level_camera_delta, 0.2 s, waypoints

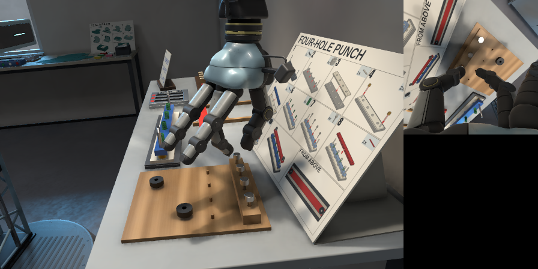R 46 242 508, -9 99 -5, -82 -10 -56, 22, tips 0 -24 176, 30 125 157, 0 22 178, -30 125 157. Base. Camera 360, -3 40 91, 100 8 0

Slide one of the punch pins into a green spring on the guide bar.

R508531481500512499501t500499500i500500500m500499500r500500500 B500500500
